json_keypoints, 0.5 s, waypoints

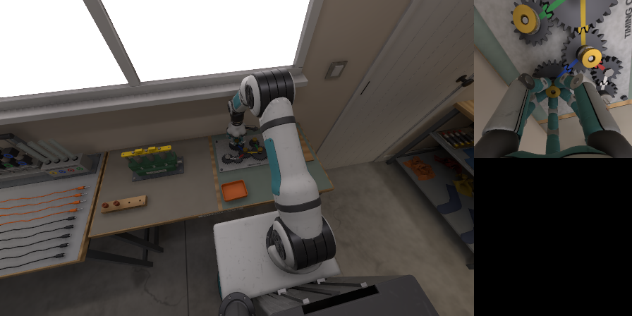R 659 36 49, 2 0 -100, -24 97 -1, 20, tips 0 -18 146, 18 -7 146, 11 14 147, -10 14 146, -17 -5 147. Base. Head -12 56. Camera 13 172 854, 54 -12 -83, -21 -98 0
{"arm": {"points": [656.4, 36.3, 169.4, 663.9, 16.4, 49.6, 654.3, 55.6, 49.3], "thumb": [0.0, -18.5, 146.3], "index": [17.7, -6.5, 146.0], "middle": [11.5, 14.2, 146.8], "ring": [-10.4, 14.4, 146.3], "little": [-17.2, -5.1, 146.5]}, "base": [0.0, 0.0, 0.000], "head": [-0.208, 0.978]}

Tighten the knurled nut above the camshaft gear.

{"arm": {"points": [655.9, 36.7, 169.2, 650.1, 27.6, 49.0, 668.1, 45.4, 49.5], "thumb": [0.0, -5.7, 139.7], "index": [2.1, -0.3, 137.0], "middle": [-0.4, 0.4, 136.7], "ring": [-0.1, 0.4, 136.4], "little": [1.6, -0.2, 135.7]}, "base": [-0.1, 0.0, 0.000], "head": [-0.210, 0.978]}
